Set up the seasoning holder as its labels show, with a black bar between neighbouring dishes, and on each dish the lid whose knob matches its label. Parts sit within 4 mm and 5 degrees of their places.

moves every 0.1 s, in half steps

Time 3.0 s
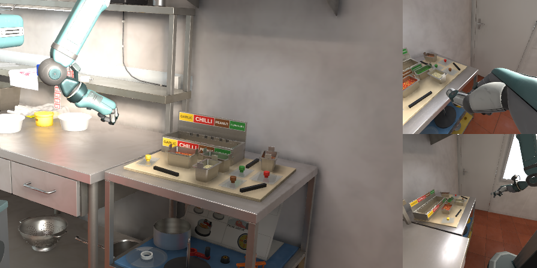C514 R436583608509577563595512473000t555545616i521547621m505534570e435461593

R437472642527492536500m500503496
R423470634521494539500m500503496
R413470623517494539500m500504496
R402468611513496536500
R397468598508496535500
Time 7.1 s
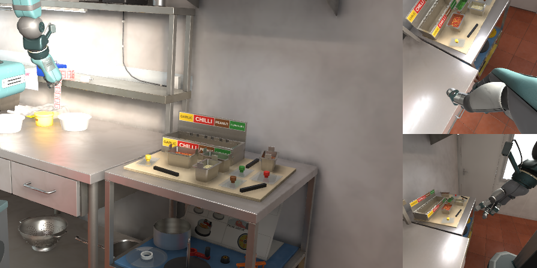C514 R375564659462557573566572479000t555546616i521547621m505540564e367433593

Re489522451
Re489524451
Re489526451
Re490528453
Re490528453
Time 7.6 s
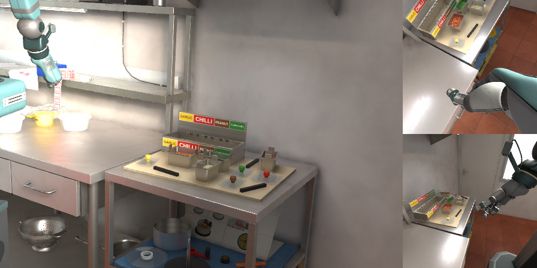C514 R375564659462557573566572479000t555546616i521547621m505540564e364440580

Re491530455
Re491532455
Re492534456
Re490536457
Re491538459
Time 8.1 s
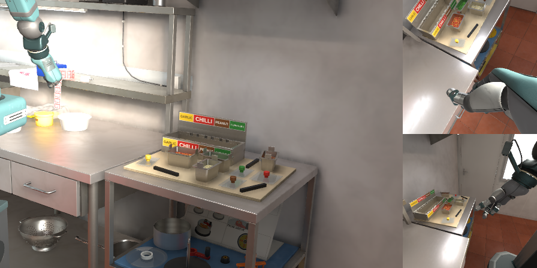C514 R375564659462557573566572479000t555546616i521547621m505540564e361449568

Re491538459
R500500500e492540461
Re493540463
Re492540465
Re493542467
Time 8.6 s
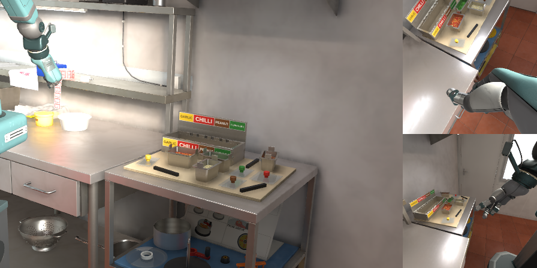C514 R375564659462557573566572479000t555546616i521547621m505540564e359460557

Re493544467
Re493542472
Re496536477
Re497530481
R498502501e496528484
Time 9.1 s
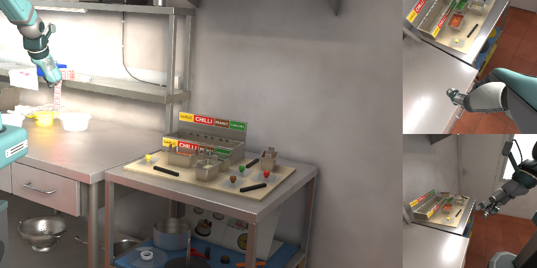C514 R375564659462557573566572479000t555546616i521547621m505540564e358470550

Re497526486
R500502500e498522488
Re497518490
hold
Re499512494
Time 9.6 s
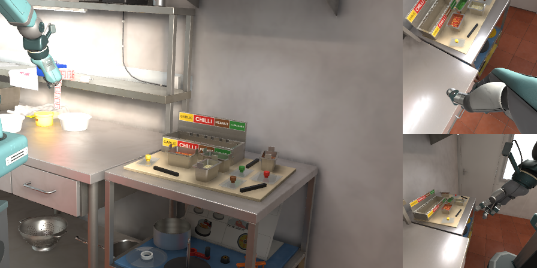C514 R375564659462557573566572479000t555546616i521547621m505540564e357475547

hold
hold
hold
hold
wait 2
B500500498
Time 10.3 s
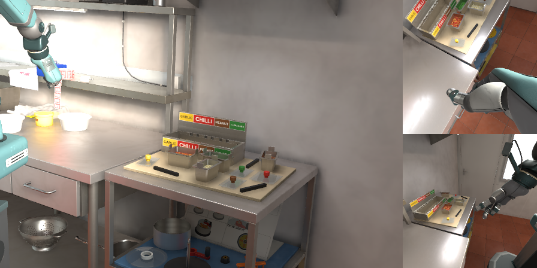C514 R375564659462557573566572479000t555546616i521547621m505540564e357476547

B500500493
B500500484
B500500475
B500500467
B500500460
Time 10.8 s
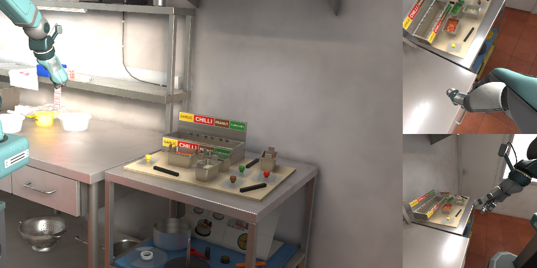C514 R382564658467557575565572475000t555546616i521547621m505540564e357476547

R502500499 B500500453
B500500446
B500500440
B500500435
B500500430
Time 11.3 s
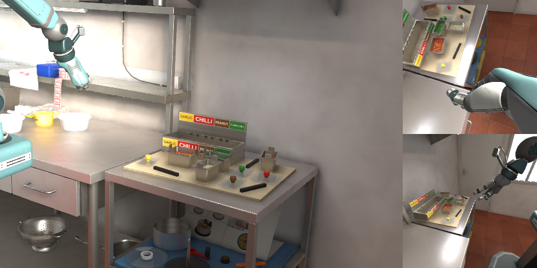C514 R406564650483557581558572462000t555546616i521547621m505540564e358477547

B500500425
R502500499 B500500421
B500500419
B500500417
B500500416
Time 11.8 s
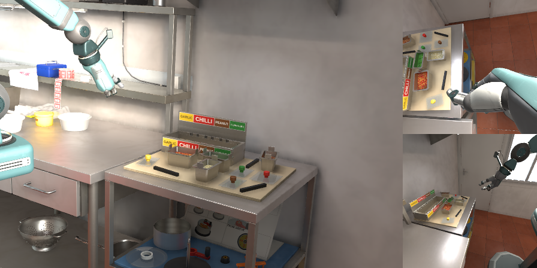C514 R435564631507557582545572446000t555546616i521547621m505540564e360477546

B500500416
B500500416
B500500418
B500500421
B500500424
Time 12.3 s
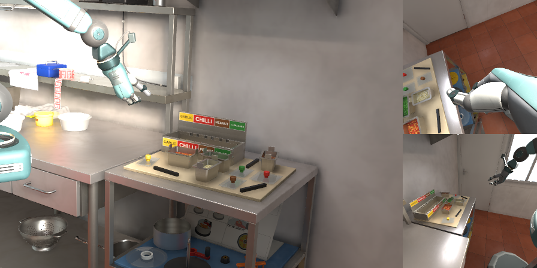C514 R458564603532557576526572435000t555546616i521547621m505540564e361477545

B500500427
B500500432
B500500438
R500500500 B500500444
B500500450
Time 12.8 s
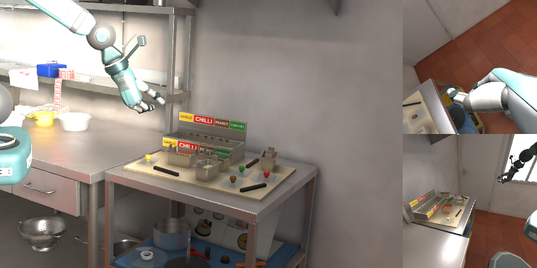C514 R470564576549557566510572431000t555546616i521547621m505540564e361477544

B500500457
B500500464
R500500500 B500500472
B500500481
B500500489
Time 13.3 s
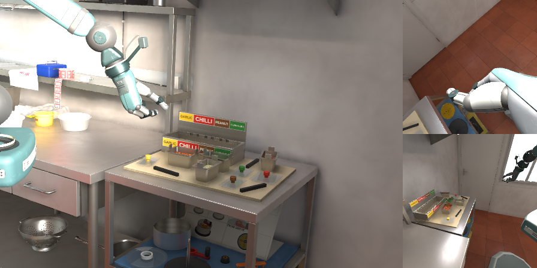C514 R474564562557557559501572430000t555546616i521547621m505540564e361477544

R501500502 B502500496
B509500500
B520500501
B533500501
B544500501
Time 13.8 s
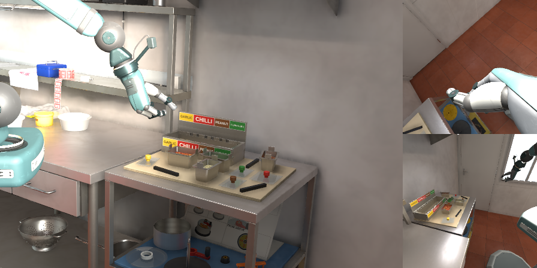C514 R481564563558556559501572431000t555546616i521547621m505540564e369476545

R503502501 B552500501
B558500501
B563500500
B566500500
B565500500
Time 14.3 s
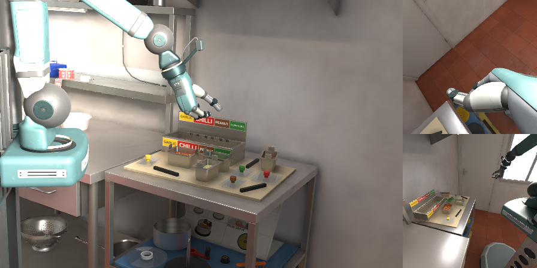C514 R513565569558557559501572430000t555546616i521547621m505540564e400476550

B562500501
B557500501
B550500501
B541500500
B530500500
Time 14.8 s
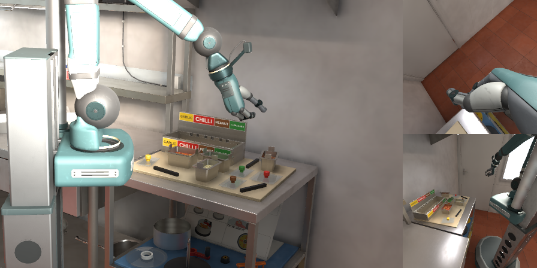C514 R541565574557557559501572430000t555546616i521547621m505540564e429476555

B518500500
B506500501
B501500507
B501500517
B504500529
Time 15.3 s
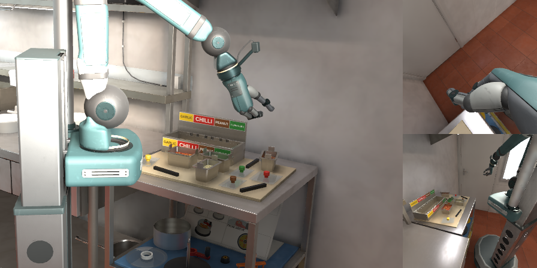C514 R545564577556557560502572431000t555546616i521547621m505540564e434476556

B506500539
B507500549
R498500501 B508500557
B509501565
R501500502 B510501571
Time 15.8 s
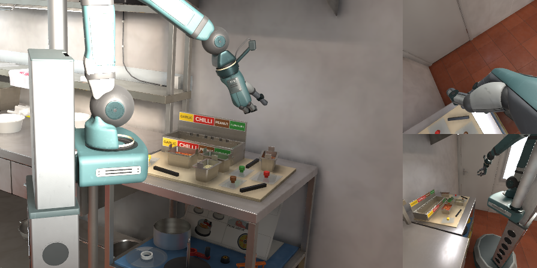C514 R543565600544557570515572432000t555546616i521547621m505540564e437477558

B511501575
B511501578
B511501580
B511501580
B511501578
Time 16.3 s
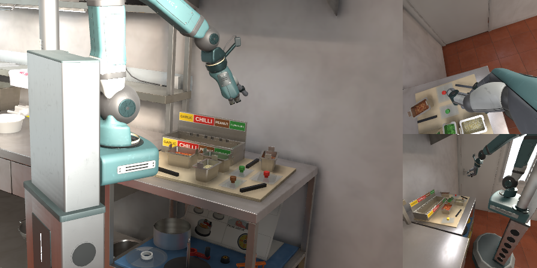C514 R532565630524557579532572439000t555546616i521547621m505540564e441476562

B511501575
B510501570
B509501565
B508501558
B507500549
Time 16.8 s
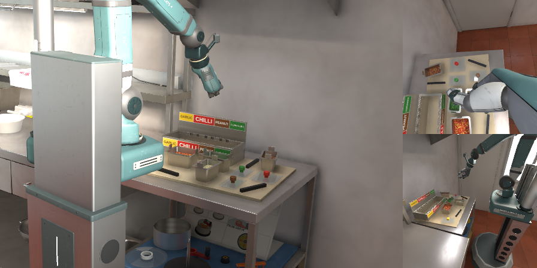C514 R512565658501557582548572450000t555546616i521547621m505540564e444476566

B506500539
B504500530
B503500520
R501500497
hold
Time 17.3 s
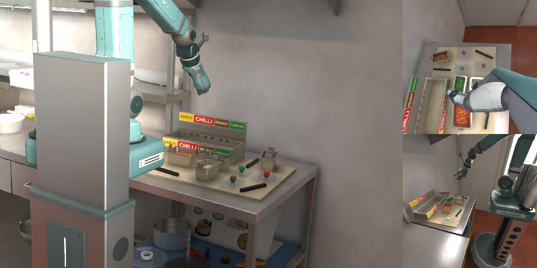C514 R504565666493557582553572455000t555546616i521547621m505540564e445476568

hold
hold
hold
R500496500
R502492499
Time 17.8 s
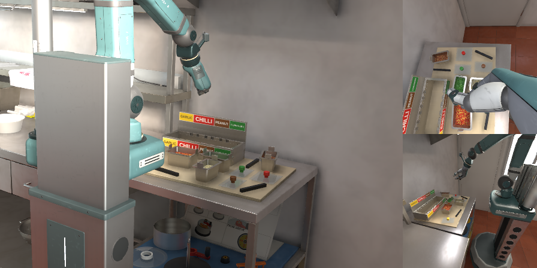C514 R504564665493557582553572455000t555546616i521547621m505540564e445477568

R505490497497498499500
R510494492494494497500
R519510485490486494500
R531528478484478491500
R545550470476470490500
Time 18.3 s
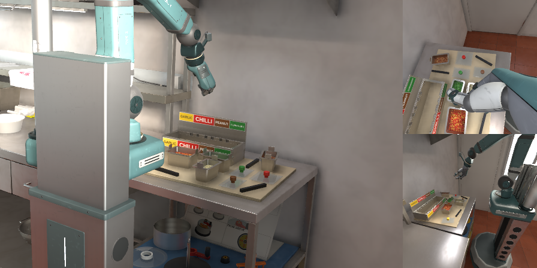C514 R508566662488563576560566455000t555546616i521547621m505540564e445476570

R556566465472466490500
R563574461473462492500
R564576458474458494500
R564578458473456497500
R565578457474456498500
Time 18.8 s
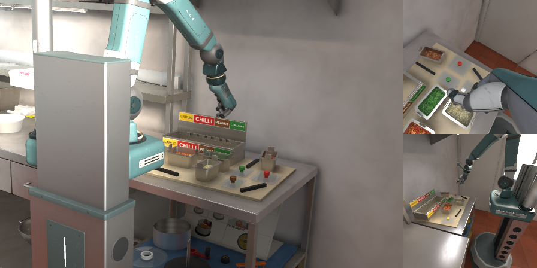C514 R522586652468581550579551466000t555546616i521547621m505540564e461477586

R566578459477454499500
R565578460478452501500
R566578462480450504500
R566578462482448505500
R565580464483446507500
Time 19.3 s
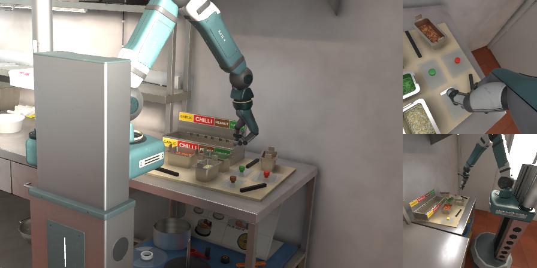C514 R537605642452586518586550491000t555546616i521547621m505540564e485486598

R563580465486446508500
R561578469489446509500
R555574472491448509500
R545564478493458508500
R534552483497468506500
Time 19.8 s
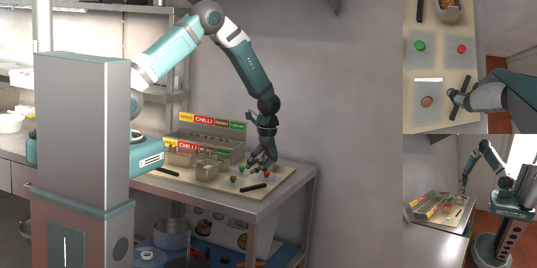C514 R554628632445581480576559528000t555546616i521547621m505540564e507503604

R519534489497480504500
R509518495
R502508499500498500500
hold
hold
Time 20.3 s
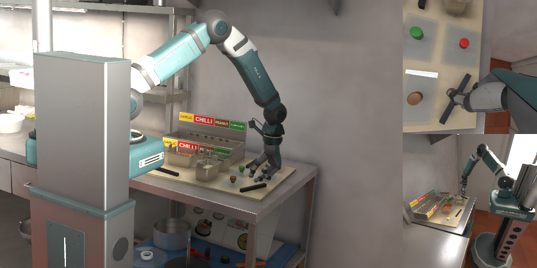C514 R557633630445580474572560534000t555546616i521547621m505540564e511508605

hold
R500502500t500498500
R498506501
R498510501
R496510500501500497500t500501500
R496510500
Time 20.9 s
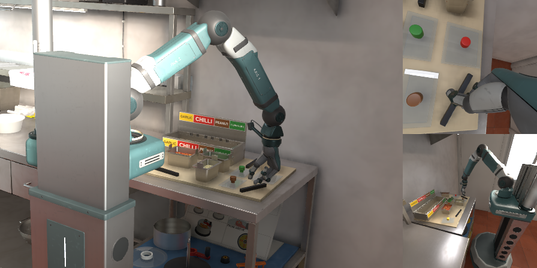C514 R556635630446580475573559534000t555545616i521547621m505540564e512509605

R498510501
R498512501t500499500
R500512500
R500512500t500499500
R500512500
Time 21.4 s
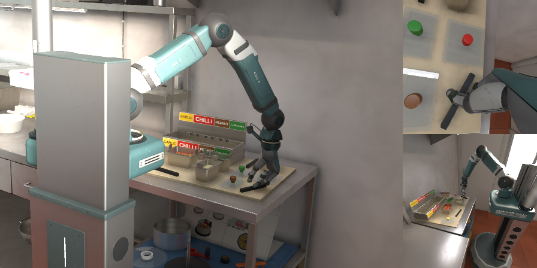C514 R556638630446580475573559534000t555544616i521547621m505540564e513511606

R500512500t500501500
R500512500
R500510500
R500510500
R500510500t500499500
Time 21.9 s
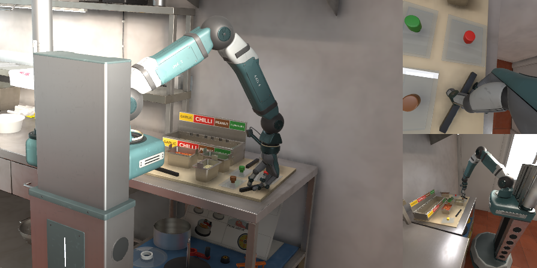C514 R556641630446580475573559534000t555545616i521546621m505540564e514512607

R500512500
R499514498i500503502
R499498498t500501500
R497494499t500501500i500505503
Ri500505502
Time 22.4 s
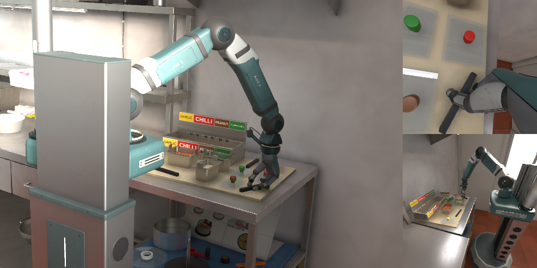C514 R556641630446581475573559534000t555545616i520545621m505540564e514513607

Rt500499500
hold
Ri501504501
Rt500501500i501504502
R498500501499500503500i501505502
Ri501504502
Rt500499500i501504502
Rt500499500i500504502
hold
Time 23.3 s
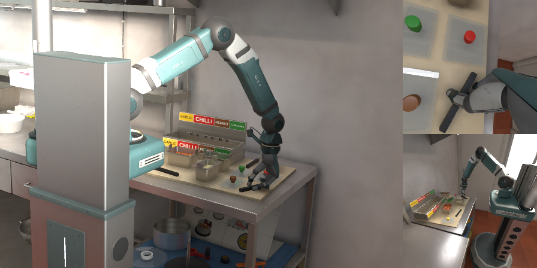C514 R556641630445580474572560534000t555545616i521547621m505540564e514513607

hold
Rt493506500i500503501
hold
Rt493506500
Rt493503501
Rt494502501
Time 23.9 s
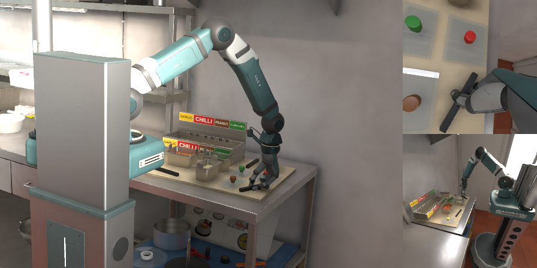C514 R556641631446580474572560534000t548550617i520547621m505540564e514513607

Rt494502501
Rt494501501
Rt494501501
hold
Rt494503500
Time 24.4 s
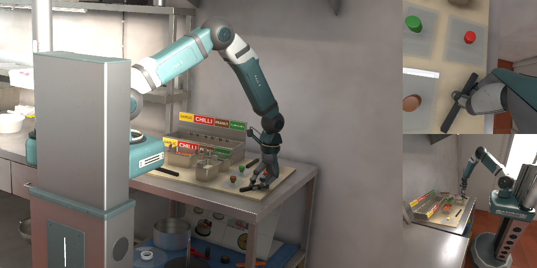C514 R556641631446580474572560534000t545550618i520547621m505540564e514513607

Rt494506498
hold
hold
R502500499
R500496500500498500500
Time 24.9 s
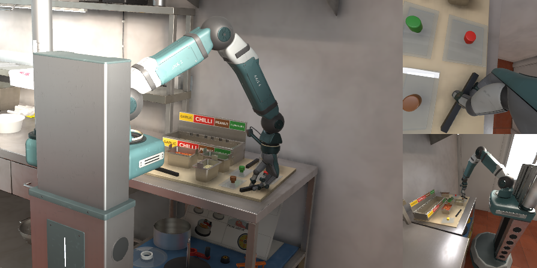C514 R556640630446580474572560534000t545551617i520548621m505540564e514513607

R499488507500492500500
R496478518500482500500
R492468534500464500500
R486462549500448500500
R481456565500432500500
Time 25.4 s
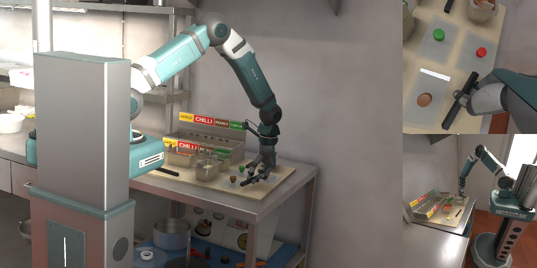C514 R554634637454580461561560551000t544552616i521552623m505540564e510510610

R475454580500418500500
R470454587500412500500
R469454588500412500500
R466454587500410500500
R465456586500410500500
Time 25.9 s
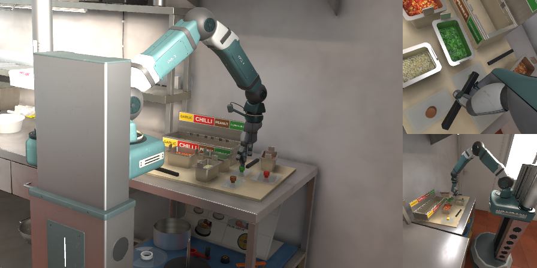C514 R548622658496580440506560580000t544552616i521552623m505540564e500507621

R463464587500412500500
R461472586498412501500
R459482582498412501500
R458490580500414500500
R456496577500414500500
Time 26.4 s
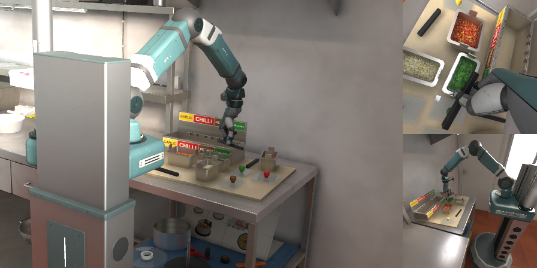C514 R540615679537580453450560562000t544552616i521552623m505540564e491508631

R456500577500414500500
R455504575500416500500
R456508573502418499500
R456508570502420499500
R455510568500420500500
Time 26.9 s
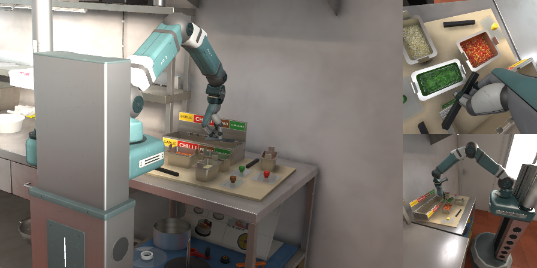C514 R528616701560580493421560509000t544552616i521552623m505540564e483513639

R456510565500420500500
R458510564500422500500
R461510562502424499500
R463512557502430499500
R471510546500442500500
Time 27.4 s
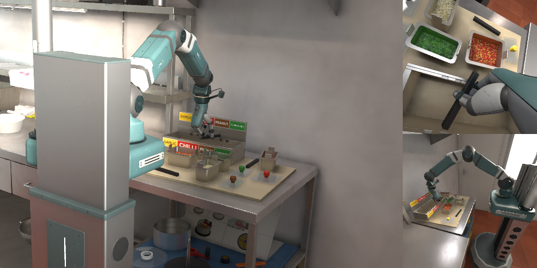C514 R516619722547580538438561451000t544552616i521552623m505540564e478519646

R478510535500456500500
R488508523500472500500
R492504511502486499500
R497502504
hold
